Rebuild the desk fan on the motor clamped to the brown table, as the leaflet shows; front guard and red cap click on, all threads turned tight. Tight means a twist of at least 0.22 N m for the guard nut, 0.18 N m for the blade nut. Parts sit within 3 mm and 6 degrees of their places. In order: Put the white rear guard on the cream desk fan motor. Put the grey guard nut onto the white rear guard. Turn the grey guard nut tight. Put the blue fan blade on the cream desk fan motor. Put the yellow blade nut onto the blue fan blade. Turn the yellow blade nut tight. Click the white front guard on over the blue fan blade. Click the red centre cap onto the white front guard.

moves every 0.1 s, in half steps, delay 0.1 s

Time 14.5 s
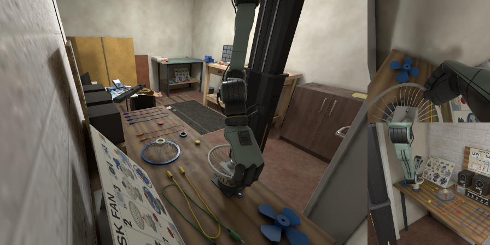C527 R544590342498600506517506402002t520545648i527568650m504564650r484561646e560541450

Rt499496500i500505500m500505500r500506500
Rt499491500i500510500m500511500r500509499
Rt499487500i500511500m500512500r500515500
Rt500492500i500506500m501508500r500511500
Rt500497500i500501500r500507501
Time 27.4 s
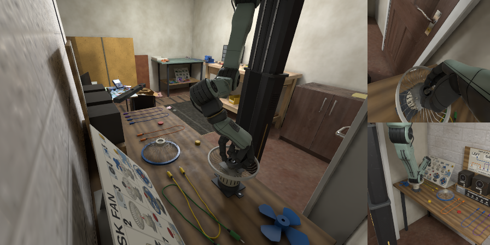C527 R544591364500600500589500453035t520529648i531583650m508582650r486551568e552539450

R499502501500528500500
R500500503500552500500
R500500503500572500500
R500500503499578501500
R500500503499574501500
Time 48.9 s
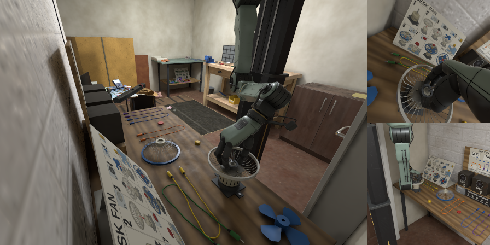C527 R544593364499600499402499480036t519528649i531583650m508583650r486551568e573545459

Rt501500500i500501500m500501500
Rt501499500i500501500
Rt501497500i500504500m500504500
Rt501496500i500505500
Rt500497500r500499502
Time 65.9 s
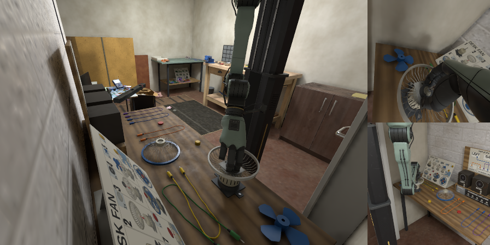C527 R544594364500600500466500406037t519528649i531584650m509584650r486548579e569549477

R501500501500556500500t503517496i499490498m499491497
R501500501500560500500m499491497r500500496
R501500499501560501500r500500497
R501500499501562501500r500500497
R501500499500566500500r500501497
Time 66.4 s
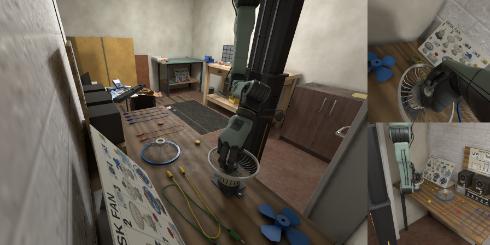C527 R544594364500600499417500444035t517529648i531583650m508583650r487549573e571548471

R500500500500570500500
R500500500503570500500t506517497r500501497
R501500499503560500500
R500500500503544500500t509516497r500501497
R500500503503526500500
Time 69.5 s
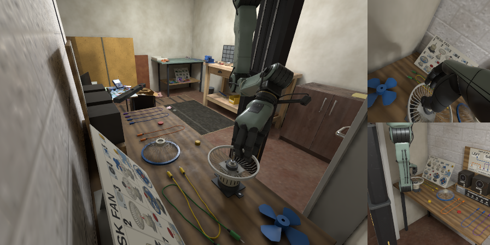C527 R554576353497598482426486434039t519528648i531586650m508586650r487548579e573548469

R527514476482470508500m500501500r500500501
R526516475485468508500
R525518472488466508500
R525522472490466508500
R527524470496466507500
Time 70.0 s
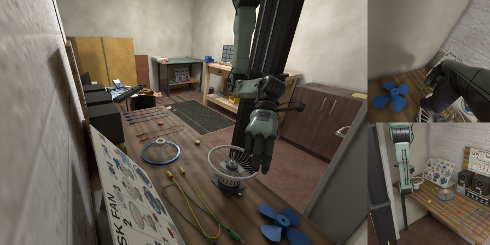C527 R561580345497595470452472417042t519526649i531586650m508587650r487548580e573549474

R528526469499466507500
R527526467496464507500
R525532469495464509500
R527536470493466507500
R525542472493468507500
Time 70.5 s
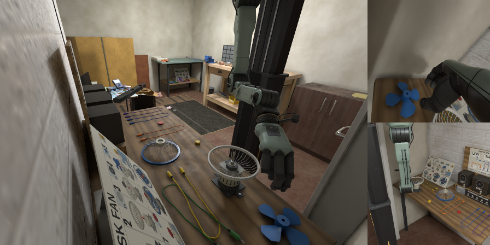C527 R569588336499594467485467407042t519526649i531586650m508587650r487548580e572548470

R521550476495470509500
R515550484496476507500
R508542491496482504500
R503528497497490503500
hold
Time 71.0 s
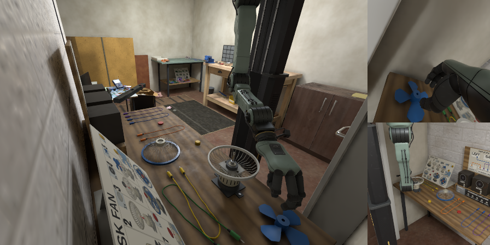C527 R572600332500593463506463407042t519526649i531586650m508587650r487548580e571547466

hold
hold
R500502500501500499500
R501504496506500500500
R502506491510500501500
R505510483517500499500
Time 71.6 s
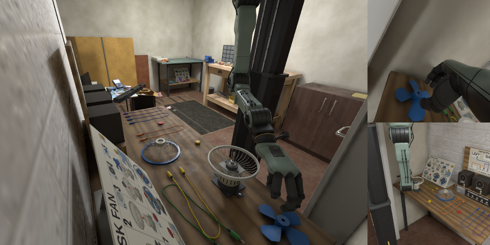C527 R573600331500594466506466406042t519526649i531586650m508587650r487548580e571546463

R507516477525500499500
R506522473531500501500
R507524471534500501500
R506526476530500500500
R505526483524500500500
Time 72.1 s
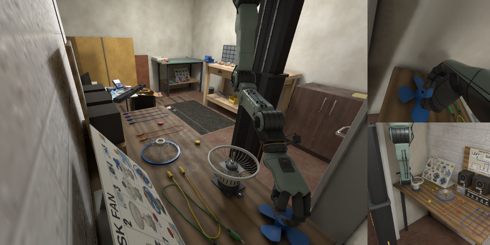C527 R574606325500600492506492401042t519526649i531586650m508587650r487548580e571538443

R502524491
R500518497t500503500i500499500m500498500
R499514501500500500500t500506500i500496500m500495500
R500508500m500495500
Rt500505500i500496500m500495500
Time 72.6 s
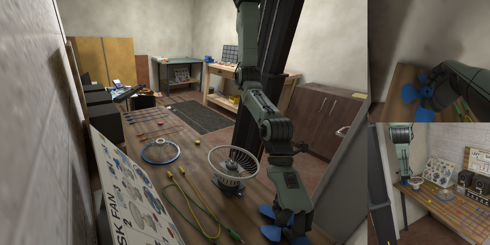C527 R575612324500600500506500400034t520530649i531583650m508583650r487548580e571535438

Rt500505500i500496500m500495500
Ri500496500m500495500
Rt500499500i500496501m500500499
R499500501t500502499i500501500m500498499
Rt500510497i500498499m500495498r500500498
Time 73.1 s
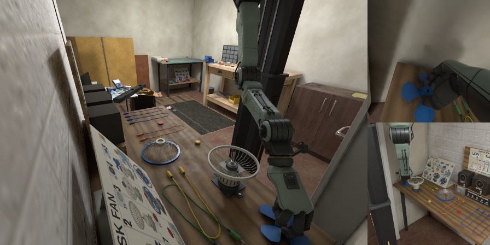C527 R575612324500600500506500400029t520531649i531579650m508580650r487548580e571535438

Rt501518496i499495498m500492498r500500496
Rt501516496i499494498
R500496500i499493498m500491497r500500496
R500490500r500500497
R500474500499500501500r500500497
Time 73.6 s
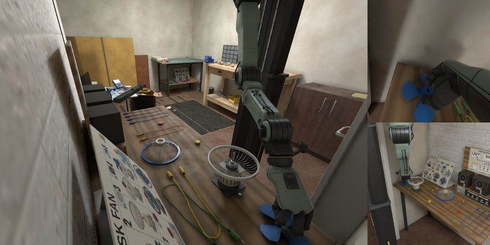C527 R575612324500600500506500400026t520535648i531579650m508580650r487549575e571535438

R499454501497500500500t500515496m499491497r500501497
R497436506490498499500r500501497
R496428510479496500500t501517495i499492498m499490496r500501497
R494424516472496501500t501519495i499491498m500489496r500501497
R490424520467496500500r500501497
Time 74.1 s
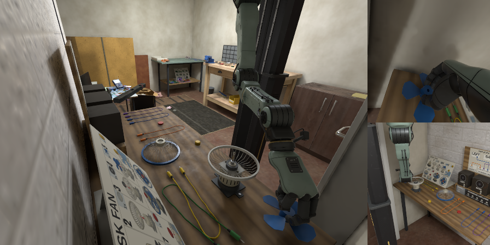C527 R574594326500599485508485401025t520535648i531579650m508579650r486550570e571541450

R484422526467496500500r500501498
R476418535476496503500t501519494r500501499
R468418544485494505500
R459428555493494505500
R448442564502496504500
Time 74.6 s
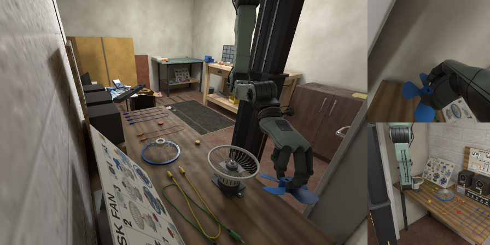C527 R567574334498594466513466407025t520535648i531579650m508579650r486551568e569547466

R443460570513496504500
R443476570524494503500
R447492562533496500500
R449504554535496497500
R450512552532496497500
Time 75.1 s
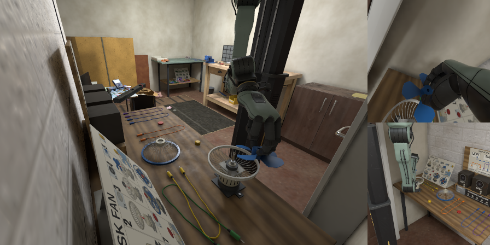C527 R553567353498598483517483403025t520535648i531579650m508579650r486551568e565547467

R457518548527498497500
R471520535518498498500
R480518522
R491514510504500501500
R497508503
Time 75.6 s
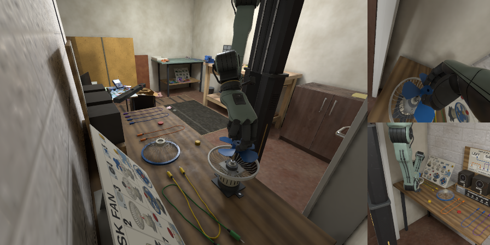C527 R544572363500600499519499402025t520535648i531579650m508579650r486551568e563547467

R500504500
hold
hold
hold
R499500504498496496500
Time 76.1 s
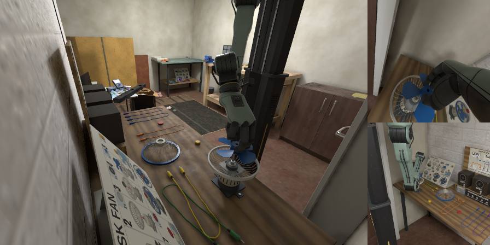C527 R544572364500600500519500402025t520535648i531579650m508579650r486551568e563547467

R496502507495492493500
R497506506494494495500
R500510503
R500510503
R500510500
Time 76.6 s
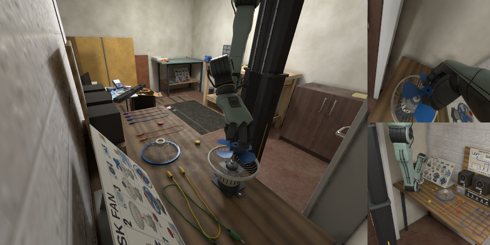C527 R544574365503600497523496403025t520535648i531579650m508579650r486551568e562547469

R500510500
R500512500t500518495i498491497
R500512500
R500510500
R499510501
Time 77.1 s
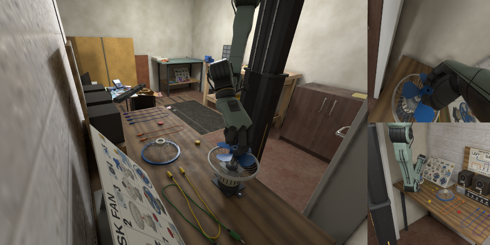C527 R544577364503600497523496403025t520535648i531579649m508579650r486551568e563548470

R499510501
R500510500
R500510500
R499510501
R499510501
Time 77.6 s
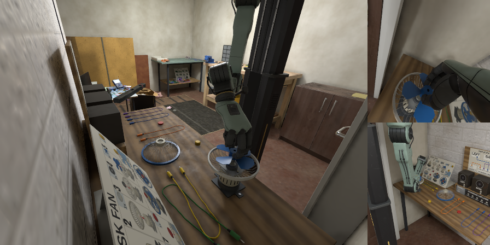C527 R544580364503600497523496403025t520535648i531579649m508579650r486551568e563548470

R499510501
R499512501
R499512501
R499510501
R500510503
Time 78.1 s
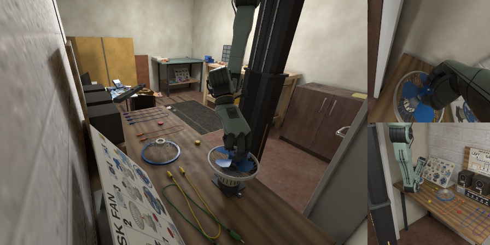C527 R544583364503600497523496403025t520535648i531579649m508579650r486551568e563548471

R500512503
hold
R499506501
hold
R500500500
hold
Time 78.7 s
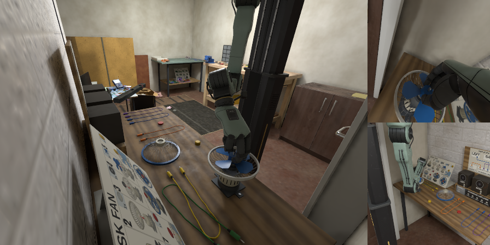C527 R544584364503600497523496403025t520535648i530579649m508579650r486551568e564548471

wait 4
Rt499515496i499493498m500491497
R499500501t500506499i500497499m500497499
Rt500499500i500501500m500501500
hold
Rt500499500i500501500
Rt500499500m500501500
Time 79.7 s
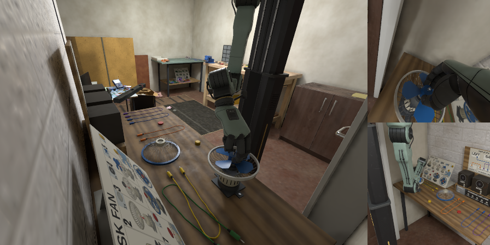C527 R544584364503600497523496403029t520533649i531581650m508581650r486551568e564548471

Rt500497500i500502500m500502500
Rt500494500i499506500m500505500r500499503
Ri499507500r500499506
Rt499496500i500504500r500499506
Ri501500500r500499507
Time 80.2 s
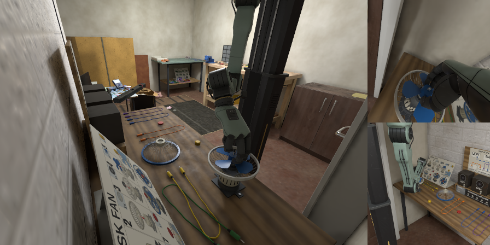C527 R544584365503600497523496403041t520527649i530588650m508586650r487550573e564548471

R500498500i500498500r500499506
Rm500499500r500499505
R500492500
R500486500t500501500m500498500
R500474500i500501501
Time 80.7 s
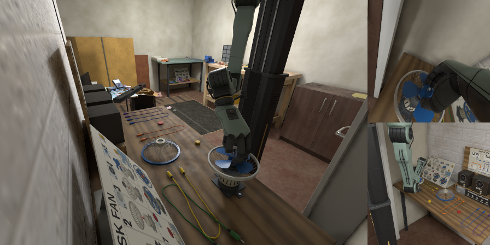C527 R544582365503600497523496403040t519526649i530586650m508585650r487549580e563548471

R497460500t500506499i500499500m500497499r500500499
R479452511496498502500t500501500i501500500m500499500r500499500
R456454525489498503500t500501500i500499500m500499500
R438478541481498509500t500505499i500496499m500497499r500500499
R432510557475496515500t500499500i500498500m500501500r500501500
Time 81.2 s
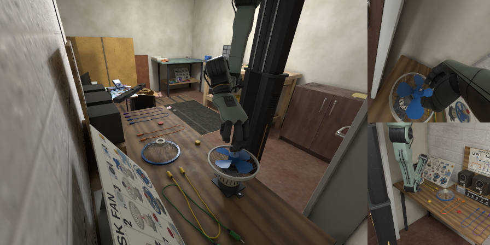C527 R535572369499599488524488404035t520530648i531585650m508583650r487548579e563548474

R436530568477496517500m500501500r500500501
R442536574481498518500r500500501
R450540576491498513500
R457542580499498510500
R466542582503498508500
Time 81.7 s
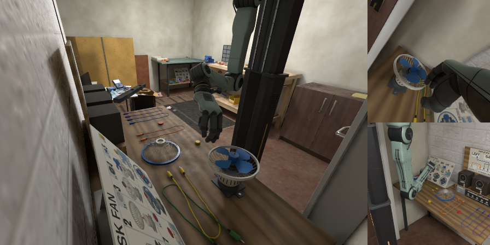C527 R519581389487596474529478407036t519528648i531584650m508583650r487548580e572550491

R475542588506496505500
R483544590510496501500
R490544588514498499500
R497542587521498495500
R502542588525498487500
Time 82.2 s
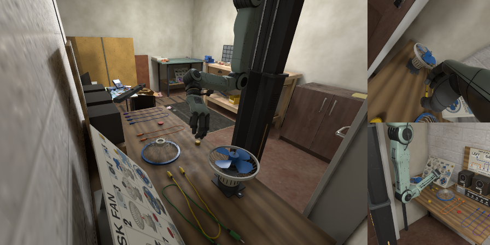C527 R515593414488598482532487406036t519528648i531584650m508583650r487548580e580550496

R506538580522498488500
R512532570518498489500
R513524552512498492500
R509516532
R505508515
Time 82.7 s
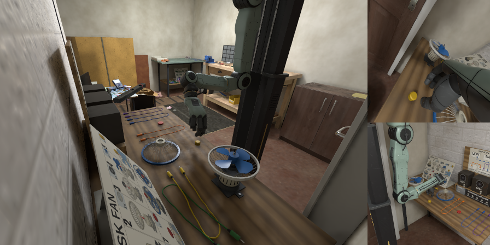C527 R517600430496600493533495406036t519528648i531584650m508583650r487548580e583550496

hold
R500502500503500500500
hold
hold
R501506499501500499500
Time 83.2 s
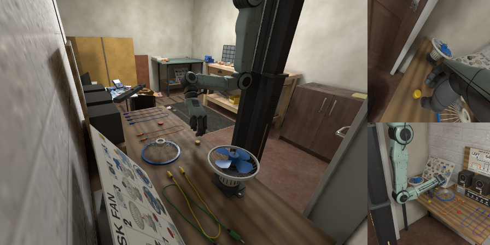C527 R518601431496600495533496406036t519528648i531584650m508583650r487548580e583550496

R503516497503500497500
R504530493506500497500
R505540491507500495500
R507542493505500494500
R504540496
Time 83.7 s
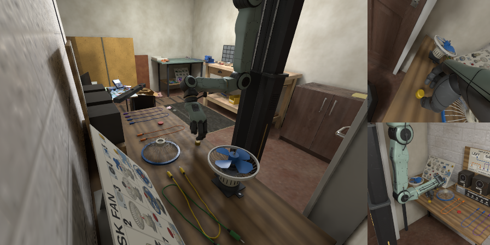C527 R519609430500600500533500406036t519528648i531584650m508583650r487548580e581550496

R501532499501500499500
R501524501t500501500i500499500m500499500
R500514500t500505500i500495500m500495500
R500508500
Rt500504500i500495500m500495500
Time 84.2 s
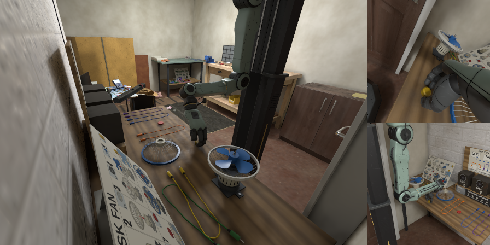C527 R519615430501600500533500406029t519532648i531580650m508580650r487548580e580550495

Rt500503500i500495500m500495500
Rt500503500i500495500m500495500
Rt500504500i500495500m500495500
Rt500499500i500497500m500501500
Rt500506498i499497499m500497498r500500499
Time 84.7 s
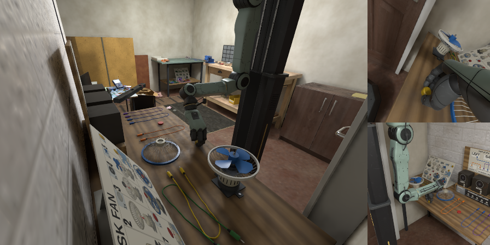C527 R519615430501600500533500406023t520533649i531574650m508575650r487548580e580550495

Rt501514496i499495498m499494497r500500496
R500496500t501515496i499495498
R501488499500498500500t502513497r500500496
R504472493499494501500i499494498m500494498r500500497
R508460483497490503500r500500497
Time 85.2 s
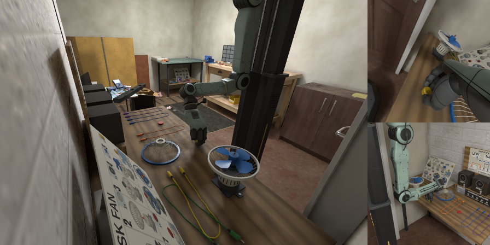C527 R520612429500600500535500406020t520536648i531575650m508575649r487548574e580550495

R514452464490486508500r500501497
R523450448484482512500
R527452443479480514500t501513497i499493498r500501497
R524458446477480514500t501515496m500493497r500501497
R524460444478478512500t501516495i498491497m500492497r500501497
